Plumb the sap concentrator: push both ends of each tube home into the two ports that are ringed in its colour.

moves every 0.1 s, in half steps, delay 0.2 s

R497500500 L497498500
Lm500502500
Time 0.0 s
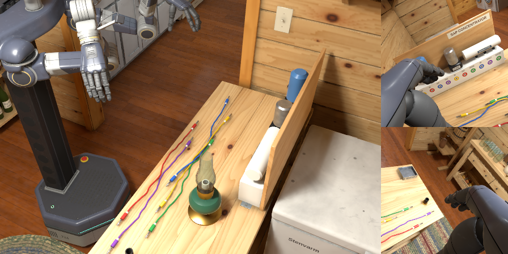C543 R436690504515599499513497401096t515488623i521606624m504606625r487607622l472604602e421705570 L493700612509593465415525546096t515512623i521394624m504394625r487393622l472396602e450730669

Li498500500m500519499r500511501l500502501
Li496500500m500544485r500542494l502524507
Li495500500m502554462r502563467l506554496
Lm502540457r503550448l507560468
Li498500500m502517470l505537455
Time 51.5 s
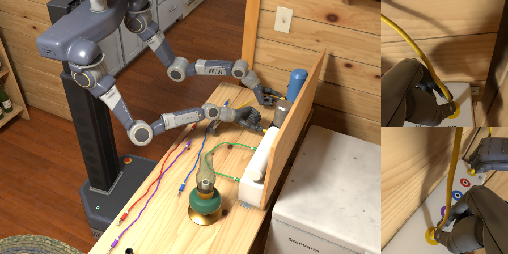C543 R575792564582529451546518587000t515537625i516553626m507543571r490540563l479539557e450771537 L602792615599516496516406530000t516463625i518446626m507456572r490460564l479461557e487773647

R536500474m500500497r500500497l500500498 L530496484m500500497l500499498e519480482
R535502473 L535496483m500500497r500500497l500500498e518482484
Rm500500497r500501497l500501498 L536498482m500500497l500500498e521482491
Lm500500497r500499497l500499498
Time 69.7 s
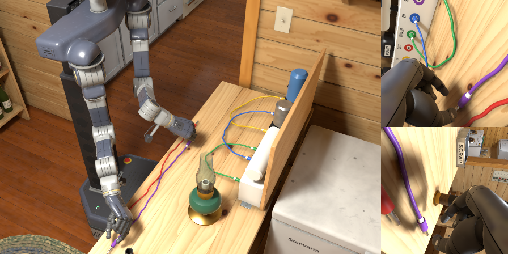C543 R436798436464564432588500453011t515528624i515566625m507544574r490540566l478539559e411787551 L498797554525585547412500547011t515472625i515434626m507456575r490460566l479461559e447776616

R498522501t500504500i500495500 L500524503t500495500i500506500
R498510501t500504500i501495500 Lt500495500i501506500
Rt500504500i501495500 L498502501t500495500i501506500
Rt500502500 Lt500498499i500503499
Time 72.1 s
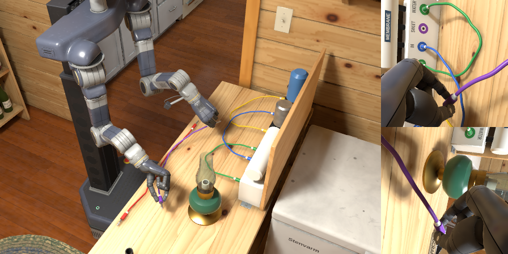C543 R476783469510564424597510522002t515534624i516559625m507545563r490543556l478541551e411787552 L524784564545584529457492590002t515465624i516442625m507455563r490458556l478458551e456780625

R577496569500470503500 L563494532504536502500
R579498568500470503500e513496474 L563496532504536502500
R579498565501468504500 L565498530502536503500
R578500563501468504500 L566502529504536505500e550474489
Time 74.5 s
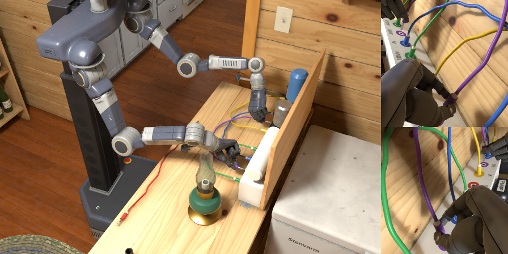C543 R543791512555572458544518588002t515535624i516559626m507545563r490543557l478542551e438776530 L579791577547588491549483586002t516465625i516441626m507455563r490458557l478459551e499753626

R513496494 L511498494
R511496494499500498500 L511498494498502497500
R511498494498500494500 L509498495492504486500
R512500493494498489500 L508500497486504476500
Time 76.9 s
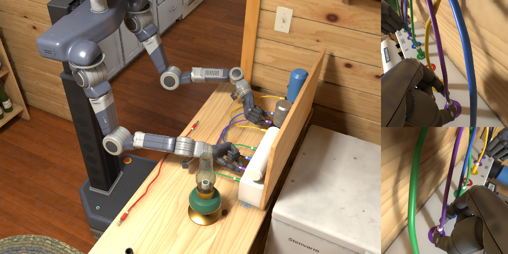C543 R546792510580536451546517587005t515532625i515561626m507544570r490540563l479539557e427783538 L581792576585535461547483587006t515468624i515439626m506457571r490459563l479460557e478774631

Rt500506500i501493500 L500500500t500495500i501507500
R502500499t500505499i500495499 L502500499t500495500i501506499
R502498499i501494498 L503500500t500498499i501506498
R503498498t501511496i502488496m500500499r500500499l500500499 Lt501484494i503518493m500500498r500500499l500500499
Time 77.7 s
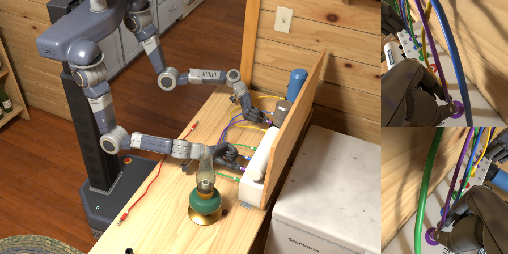C543 R546792511582529451546517587000t515535625i516552626m506544573r490540564l479539558e424784540 L581792576587529460546483587000t515465625i516448626m506456572r490459564l479461558e475776632

R534500476t501514496i502489496m500500499 L536500484t500488497i501512496
R536500474t501516496i502488496m500500499r500500499 L538500483t500487496i501514495m500500499l500500499
R531502475t500513497i501490497m500500499r500500499l500501499 L537502486
R531504475 Lt500489497i502510497r500500499
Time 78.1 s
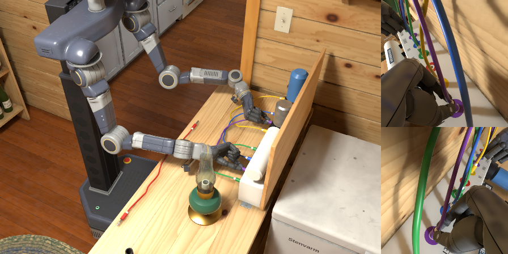C543 R548791510583529451545517587000t516535625i517553626m506544571r490541563l478539557e426783538 L582791575587529459547483587000t516465625i516447626m506456571r490459563l478460557e478774631

hold
hold
R521504481 L525502493
R510504487l501500501 L516504498r500500501
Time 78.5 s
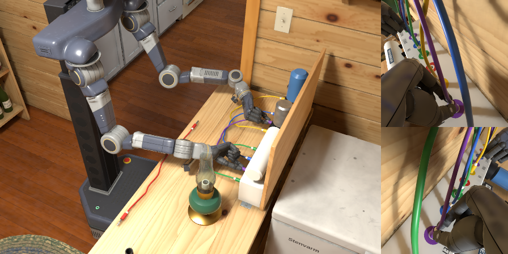C543 R548791510582529451545517587000t516535625i517552626m506544570r490541562l478540556e427782537 L582791575587529459547483587000t516466625i517448626m506456570r490459562l478461556e479773631

R501504492t500508497i501496498m500500501r500500501 L507502502t499493498i500504498m500500501l501500501
R496504495t499499499i499505500m500500503r500500502l501499502 L501502504t499501499i499495500m500500503r500500502l501500502
R496500495504502505500t500493499i499512500m500500504l500499503 L501498504504498505500t500506499i498486500m500500504l500500502
R498492497506502511500t500493499i498514499r500500502l500500502 L501492502506498511500t500506499i498484500r500500502l500500502
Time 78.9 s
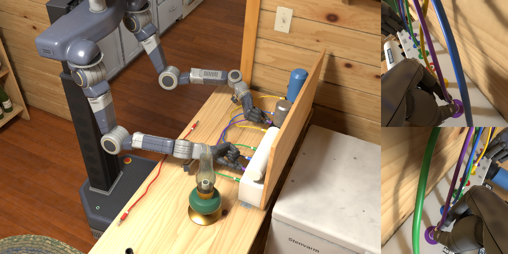C543 R548791510582528451546518587000t515535625i516553626m506544571r490541563l479540557e425783539 L582791575587528460546483587000t515466625i516447626m506456571r491460563l479461557e477776632

R498478504508502517500t500494500i499512497r500500502l500500501 L496478498508498517500t500506500i499488497r500500502
R492468509510506520500i500506499 L487468500509494521500t500502500i500496498
R480466510510516513500t500499500i500501500 L478466505505486516500i500501500
R467468510508528504500i500498501 L471470508499478511500
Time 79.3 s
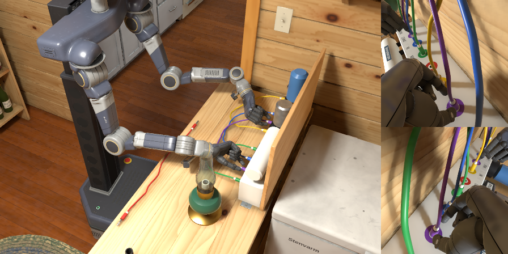C543 R547789510578539451546518587012t515528624i515567624m506544574r490541566l479539559e427783537 L582789575585539463546483587012t515472624i515433625m506456574r491460565l479461559e479774631

R446470502509540498500 L459472509493468511500
R426470490509546495500 L451472508491460512500
R410476477510550497500 L441476506491458512500
R402484466510550497500 L435482505490458513500e436520502
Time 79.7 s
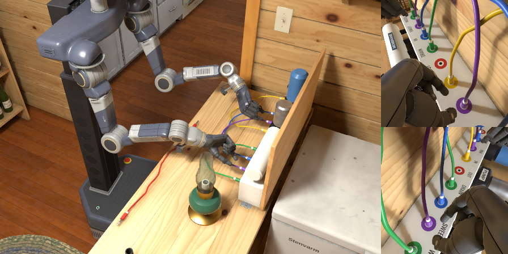C543 R537783510564545437565513575012t515528624i515566625m506544574r490541566l479539559e424784542 L574783577586547479529488595012t515472624i515434626m506456574r491460566l479461559e472777631

R398490458509548495500 L434488504490458513500e438516503
R397496454508544497500 L430492502490458513500e444514506
R396502449509542498500 L426496503490456513500
R398504448509542498500 L424500501491456512500
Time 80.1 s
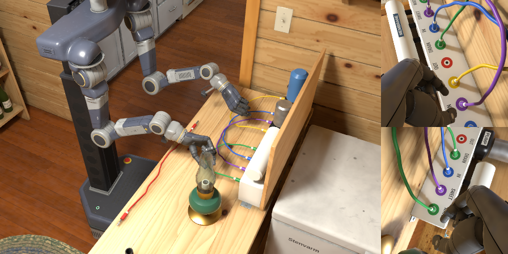C543 R514780502539548422588506547012t515528624i515566625m506544574r490541566l479539559e412787552 L560780579584554503498497600012t515472624i515434626m506456574r491460566l479461559e458782632

R400504447507540499500 L423502499491458512500
R398506445507538499500 L422504501490458513500
R400510447508538497500 L422508501491456515500
R400512447506538498500 L422510501491456515500
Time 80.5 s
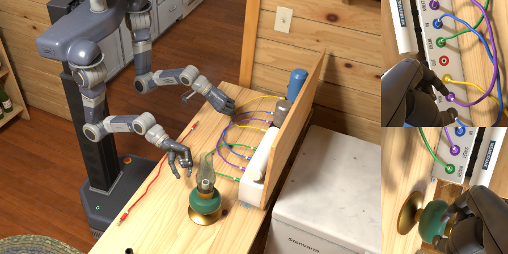C543 R491781489514553417598502518012t515528624i515566625m506544574r490541566l479539559e402787560 L543780580574563524467502594012t515472624i515434626m506456574r491460566l479461559e448784635

R400514447507538499500 L422514501491456512500
R400518447509538498500 L423518502491456512500
R401524448508540497500 L424524501490456513500
R405526450506540498500 L427528501491458515500
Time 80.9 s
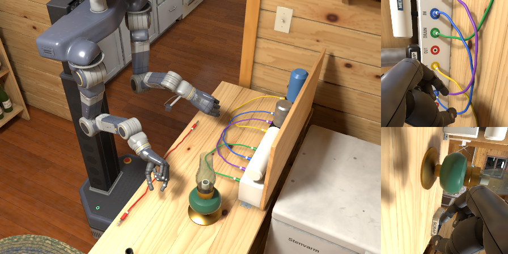C543 R467784477491558419599500489012t515528624i515566625m506544574r490541566l479539559e397786567 L524784580556572541438504578012t515472624i515434626m506456574r491460566l479461559e443785635

R414530456507534499500 L434532504493462513500
R428530463504530499500 L445532505493468511500
R449524477502522499500 L462526504496476508500
R471516489502512499500 L477518503498486504500
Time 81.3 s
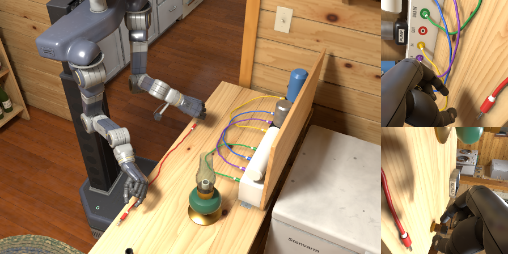C543 R446791467470563428592500462012t515528624i515566625m506544574r490541566l479539559e398785571 L508790581535579550417502556012t515472624i515434626m506456574r491460566l479461559e440784633

R488506497503506500500 L490508503498494501500e492498496
R496500501 L497502502
hold
hold
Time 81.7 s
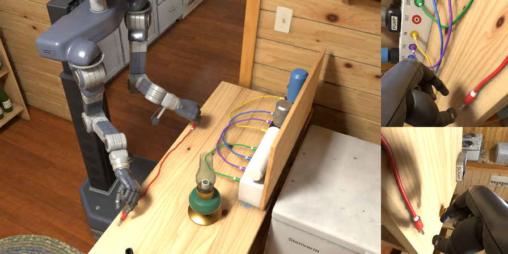C543 R440794464464565432589500454012t515528624i515566625m506544574r490541566l479539559e398785571 L504794581529581552412501548012t515472624i515434626m506456574r491460566l479461559e439784633

R500504503 L498506501
R500512503 L498514501
R501522502 L498524501
R501528502499502498500 L498530501
R500530503 L498530501
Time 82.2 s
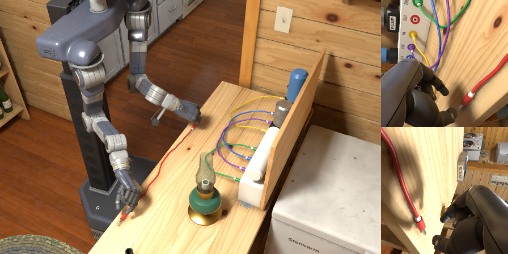C543 R440796464464564432589500454012t515528624i515566625m506544574r490541566l479539559e398785572 L504795581528581552412501548012t515472624i515434626m506456574r491460566l479461559e438784633

R498528504t500504500i500496500 L500528503t500497500i500504500
R497520502i500495500 L500522503t500496500i500505500
R498514501t500504500i500495500 L498516501i501506500
Rt500504500i501494500 Lt500497501i501506500
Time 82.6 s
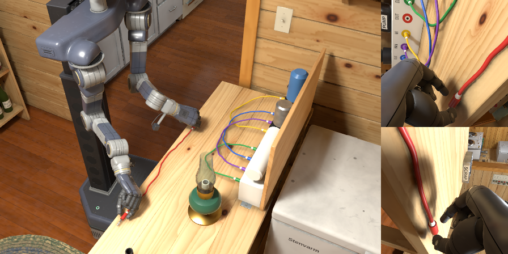C543 R441802464464564432588500453010t515529624i515565626m506544574r490541566l479539559e396784574 L504802581529581552412500548011t515471624i515435626m506456574r491460566l479461559e439785636

Rt500504500i501494500 Lt500497501i501506500
Rt500502500 Lt500496500i501507499
Rt501505498i501493497m500500499r500500499 Lt500494499i501508499
Rt501512496i502488495m500500497r500500497l500500498 Li501507498
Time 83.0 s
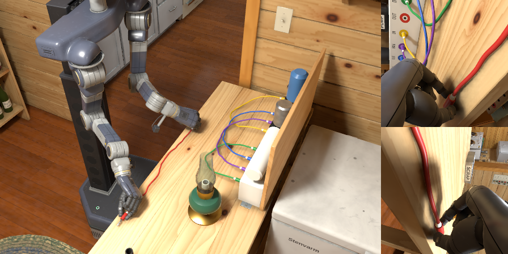C543 R441804464464564432588499453003t515533625i516559626m506544574r490541566l479539559e396784574 L504804581529581552412501548004t515468625i516440626m506456574r491460566l479461559e439785637

Rt502517494i503484493 L498502504500498503500t501488496i502513495m500500498r500500498l500500498
Rm500500497r500500497l501500497 Lt502482494i503519492m500500497r500500497
Rt502517494m500500497r500500497 L498502504501500502500t502482493i503520492m500500497l501500497
R502490503500498500500i502484494m500500497l501501498 L500496503501502502500m500500497r499500497
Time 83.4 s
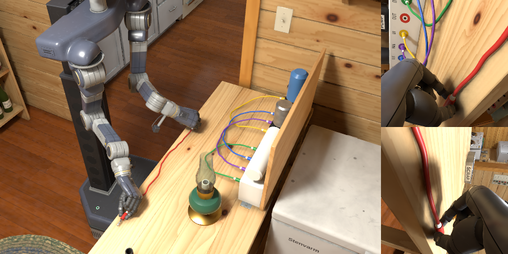C543 R441804464464564432588500453002t515534624i516557625m506544572r490541564l479539558e396784574 L504804581528581551412501547002t515466625i516442626m506456574r491460565l479461559e439785636

R511478504500494503500m500500497r500500497l500500498 L504486502501504502500m500500497r499500497l501499498
R528460506500486503500 L513472500503508500500t502485495i503517494m500500497l500500498
R547446514500478503500t502516495m500500497r500500497l500500498 L523462500504514502500t502490497i502511496m500500497r500499497l500500498
R568446525500472503500 L539454497505520503500t502491498i502509497m500500497l500500498
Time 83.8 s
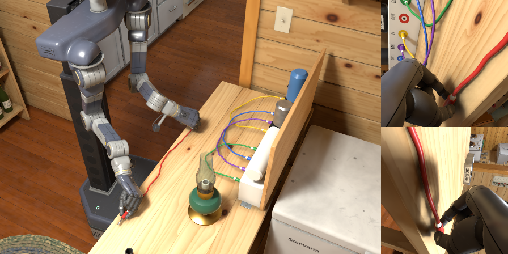C543 R442802464465564432589500455001t515534624i516557625m506544568r490540560l479540555e397785573 L504803581528581552413500549001t515465624i516443626m506456570r490460561l479460556e439785636

R586452534501468504500m500500497r499501498l500501498 L553452499508524504500t501491498m500500497r500499497l500499498
R593462541501468504500 L564458500511528504500t501489497i501510497m500500497r500499498
R596468547501468504500 L571464503511530504500t501487496i501512496m500500497r500499498l500499499
R592476552501470504500m500501498r500501499l500501499 L573470509509530505500t502486495i502514495m500499498r500499499l500499499
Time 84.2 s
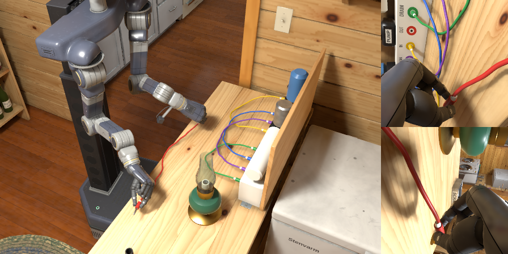C543 R457791469478563426596503474001t515534624i516557625m507544565r490541558l479540553e400786567 L513793580534579551420495560002t515466625i516443626m506456566r490459558l478460553e441783631

R589480558501470504500 L573474511509532505500t503484495i503515494r500499499l500499499e524486469
R588484563502470503500 L571480513511532504500t502483494i503517493
R586486567501470502500r500502499 L569484517511532504500t502481494i503518493
R583488570500470503500 L567486524511532504500
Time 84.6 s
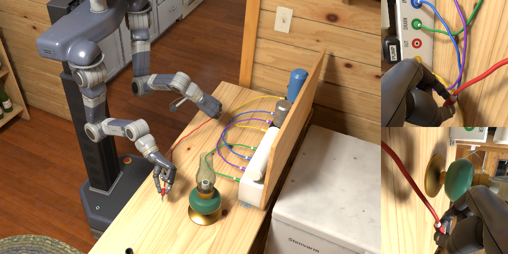C543 R479786480494563423600507497002t515534624i516557625m507545563r490542556l478541552e405787559 L530787581542577549437486576002t515466624i516443626m506455563r490458557l478459552e446780624

R581490571501470504500 L564488526511532504500
R579490575501470504500 L561490529511532504500m500500499
R576492577502470503500 L559492530511534504500
R576494577502470503500 L557494534509534505500
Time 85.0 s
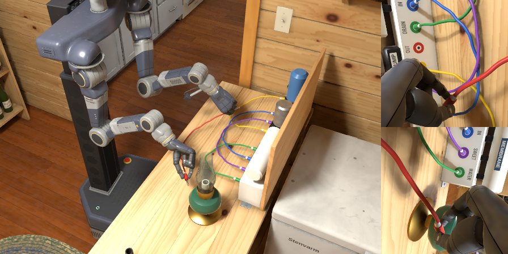C543 R499783495510564424597510520002t515534624i516557625m507545563r490543556l478541551e411787554 L546784585550574544458477588002t515465625i516443626m506455563r490457556l478458551e455777619

R575496579500470503500 L556496535511532507500
R573498580500470503500e543490474 L554498534511532504500
R573498580502470503500 L552498533511532504500
R573500577502470503500 L550500534511532504500
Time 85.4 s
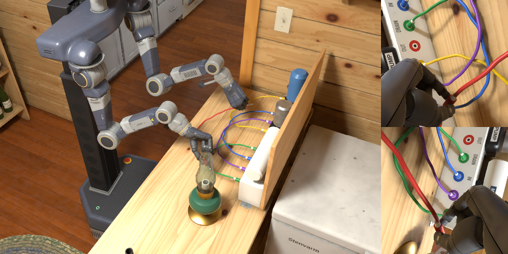C543 R517783512525565428590513542002t515534624i516557625m507545563r490543556l478541551e420786549 L559782591557573537482468593002t515465625i516443626m506455562r490457556l478458551e466773617

R573502580501468504500 L549502533511532504500t503484494i503517493e552470502
R573502580500468503500 L549506533512532506500t503482494i503519493
R573504577501468502500 L549508530512530506500t503484495i503516494
R575510573502468503500 L551510529511530504500t502486495i502514495
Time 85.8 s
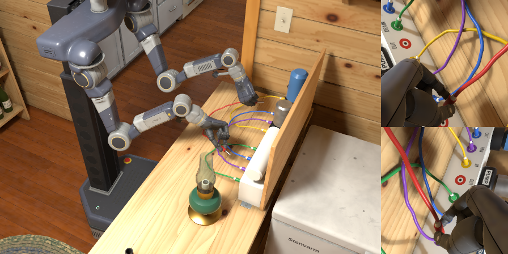C543 R534783530538566436577516562002t515534624i516557625m507545563r490543556l478541551e431783544 L572783598563573528506460591002t515465625i516443626m506455562r490457556l478458551e478768618

R577514569502466503500 L551514523509532505500t501491497i501509497
R573520554502468503500 L551522516509528505500t501490497i502510497
R562526537502474503500 L545526508507522502500m500500501
R544522517501482502500 L528520501504514502500t501488496i502512496
